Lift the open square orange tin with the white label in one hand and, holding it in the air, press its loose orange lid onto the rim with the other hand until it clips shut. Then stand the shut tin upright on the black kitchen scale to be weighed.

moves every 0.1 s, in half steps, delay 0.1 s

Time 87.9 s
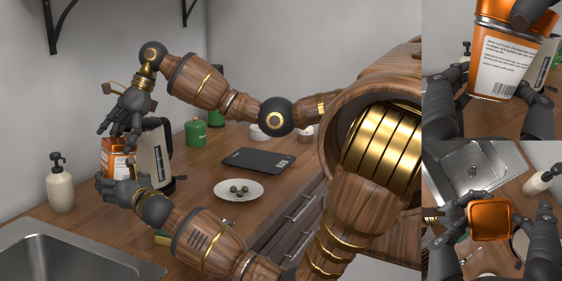C521 R439604525460588473446501584075t500451645i523588641m500543647r477577645e537587518 L436628520445505584584500555078t500547645i523456647m500452647r477476645e539645428

L513500481t500511500i500489499m500490500r500472501
R500498497 L522500462t500505499m500498499r500482499
L530500449t500501500m500503500r500491499
R508488501501500504500t500526497m500460490 L534500448m500503500
R519476509503500508500t500524497m500463491 L532498452
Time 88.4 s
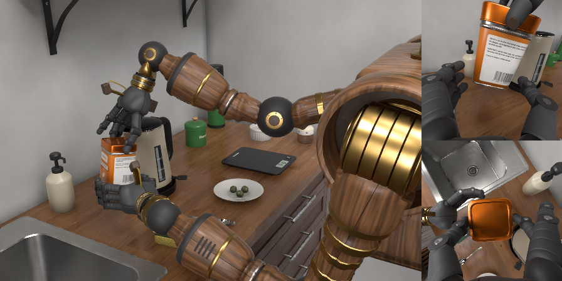C521 R439604526460587473446501584075t500451645i523589640m500543647r477577645e538588518 L442628512445505584584500555099t500559645i523444647m500442647r477445647e546648419

R537468520504502512500t500522498m500466493 L526500464
R552462532504506517500t500521498m500468493 L515500477
R570468543506508518500t500520499m500469494 L506500488
R585476550504508517500t500519499m500470495
R597496556500506514500
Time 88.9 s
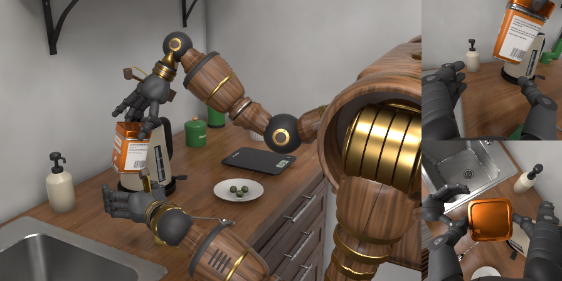C521 R455595535445581479451489587075t500450645i523589640m500543647r477577645e545604519 L446628504445505583584500555098t500559645i523444647m500443647r477444647e549650414

R605516561498506511500t500519499m500471495
R603538562496504505500 L501500502
R599552562494500499500
R595562560491498494500
R592566557487496489500
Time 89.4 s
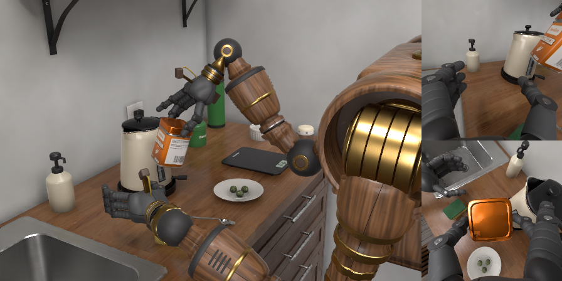C521 R479604550441578479454489588075t500450645i523589640m500543647r477577645e565623535 L446628504445505584584500555098t500559645i523444647m500443647r477444647e549650414

R584560563485498486500
R577552573486500483500
R560536585491506484500
R544520596498514484500
R539512603505520487500
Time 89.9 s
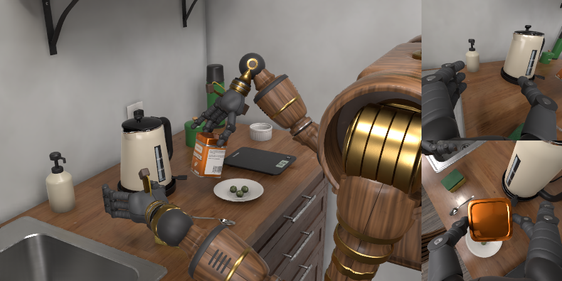C521 R501618573452583472458505590075t500450645i523589640m500543647r477577645e586624555 L446628505445505584584501555098t500559645i523444647m500443647r477444647e549650414

R546510602509524489500 L500498497
R561508599509526489500
R574508597508528487500
R574502597507528485500
R570494595507528483500
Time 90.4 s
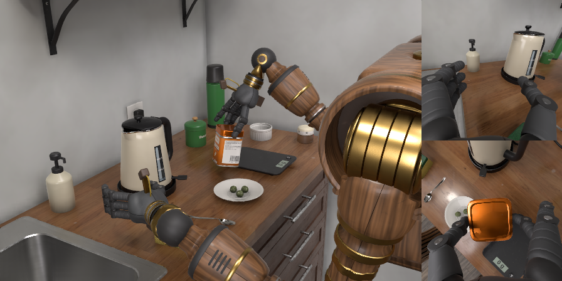C521 R516621598457589488479503598075t500450645i523589640m500543647r477577645e601617569 L446628504445505584584501555098t500559645i523444647m500443647r477444647e549650414

R564488587506528481500
R557490577506524484500
R545496559503518488500
R531502537503512493500
R520502518502506496500
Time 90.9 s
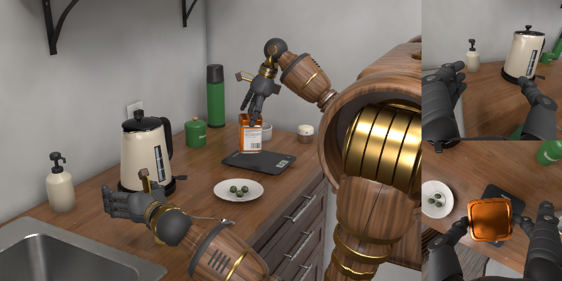C521 R531620619468595499501501600075t500450645i523589640m500543647r477577645e607610575 L446628505445505584584500555098t500559645i523444647m500443647r477444647e549650414

R508498504
L500498497
L498500497
hold
hold
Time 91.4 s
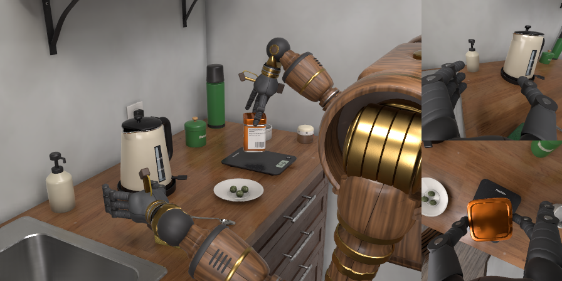C521 R532620621470595501502500600075t500450645i523589640m500543647r477577645e607610575 L446628504445505584584500555098t500559645i523444647m500443647r477444647e549650414

hold
hold
R500498497
R502498499 L501500502
hold
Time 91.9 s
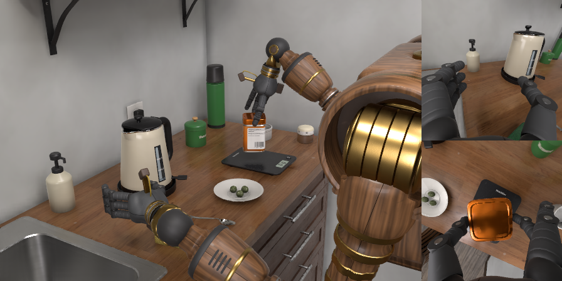C521 R532620621469595501502500600075t500450645i523589640m500543647r477577645e607610575 L446628504445505584584501555098t500559645i523444647m500443647r477444647e549650414

hold
hold
hold
hold
R500504500
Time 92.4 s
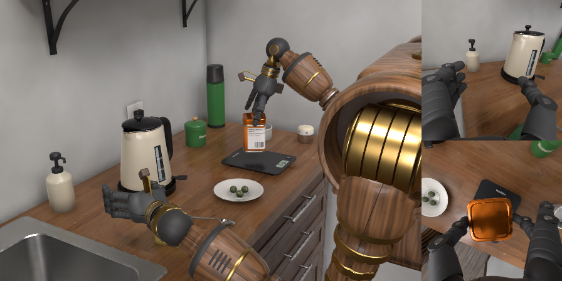C521 R532620621469595501502500600075t500450645i523589640m500543647r477577645e607610575 L446628504445505584584500555098t500559645i523444647m500443647r477444647e549650414

R500510500
R502522499500500503500
R502530499
R500528500501500502500
R500524500501500502500
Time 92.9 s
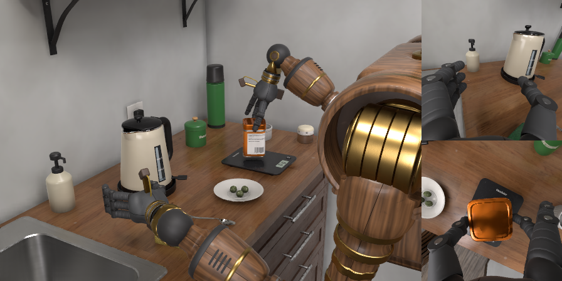C521 R532627621468595501502500600075t500450645i523589640m500543647r477577645e610613574 L447628504445505584584501555098t500559645i523444647m500443647r477444647e549650414

R500520500
R502514499
R502510499
R503504498 L502498499
hold
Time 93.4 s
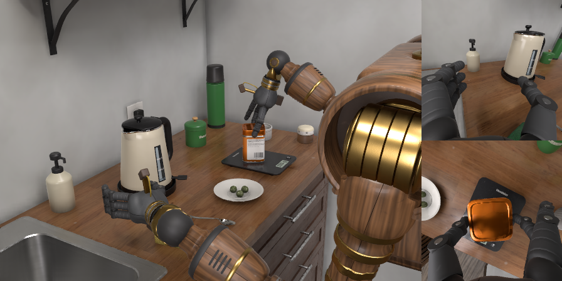C521 R532630621467595501502500600075t500450645i523589640m500544647r477577645e611614573 L447628504445505583584501555098t500559645i523444647m500443647r477444647e549650414

hold
hold
R501504502t500510500m500485499
Rt500501500m500500501
Rt500499500m500502500
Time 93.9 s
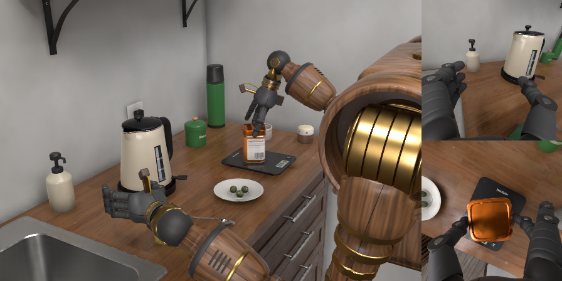C521 R532630621467595501502500600077t500449645i523589640m500544647r477577645e611614573 L446628504445505584584500555098t500559645i523444647m500443647r477444647e549650414

Rt500498500m500503500
R498502501t500497500m500503500
R499496498t500493500i500504497m500509500r500507497
R503486498501500502500t500489500i500509494m500511500r500516491
R509476499501500504500t500493500r500517491
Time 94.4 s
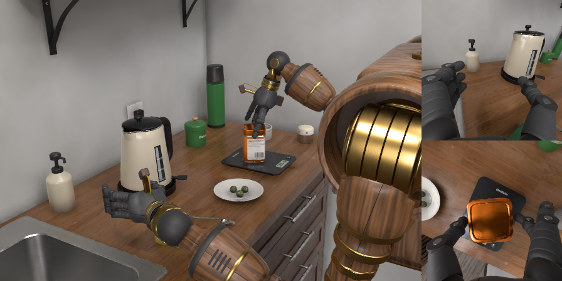C521 R532629621467594501502500600092t500443645i523591639m500553647r477584642e611614574 L446628504445505584584500555098t500559645i523444647m500443647r477444647e549650414

R516460498500500507500t500497500i500505496r500515490
R519442499500500510500i500508494r500511492
R522428499501500512500r500507494
R520422498500500510500r500505496
R518426497500500510500i500503497
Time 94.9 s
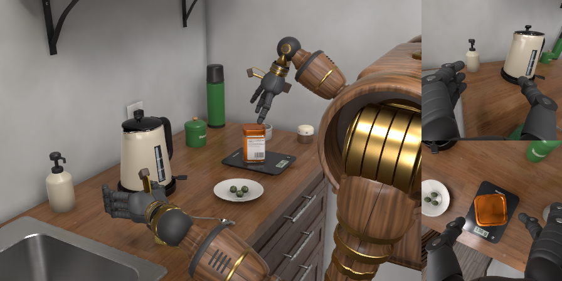C521 R538611621458591502502499600099t500440645i523601630m500557647r477601631e620607579 L446628504445505584584501555098t500559645i523444647m500443647r477444647e549650414

R514434500499500508500r500503497
R510452500499500506500i500501499r500502498
R508470501 L502498499
R506486498r500502498
R502496499 L499500498
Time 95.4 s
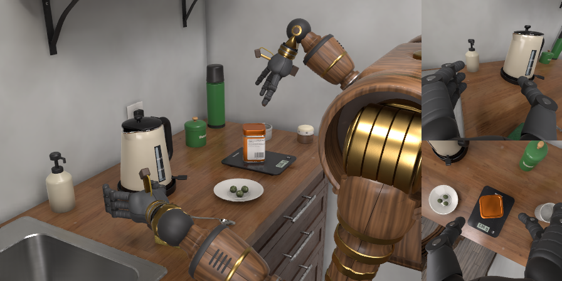C521 R540602621455589502503499600099t500440645i523603629m500557647r477601631e623601582 L447628504445505584584501555098t500559645i523444647m500443647r477444647e549650414

R496500501
R496500501
hold
L502498499
hold
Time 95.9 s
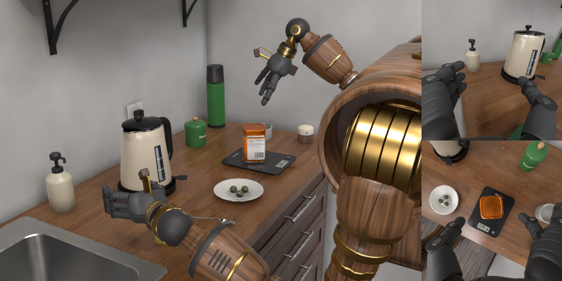C521 R540602621455589501502500600099t500440645i523603629m500557647r477601631e622601582 L446628504445505583584501555098t500559645i523444647m500443647r477444647e549650414

hold
hold
hold
hold
hold
hold
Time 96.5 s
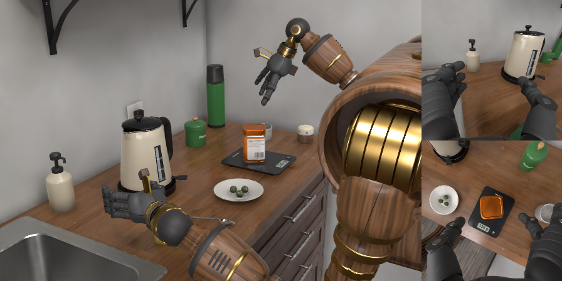C521 R539602621455589501502500600099t500440645i523603629m500557647r477601631e623601582 L446628504445505583584501555098t500559645i523444647m500443647r477444647e549650414

hold
hold
hold
hold
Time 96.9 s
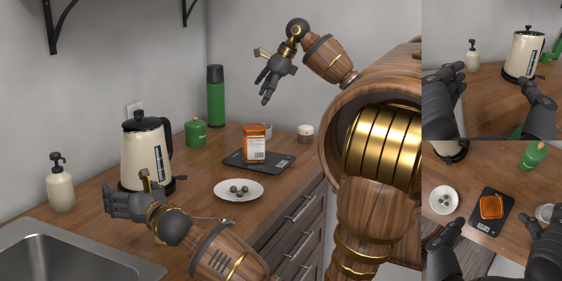C521 R539602621455589501502500600099t500440645i523603629m500557647r477601631e623601582 L446628504445505583584501555098t500559645i523444647m500443647r477444647e549650414

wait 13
L503498500
hold
L501500502
hold
L498500501
done
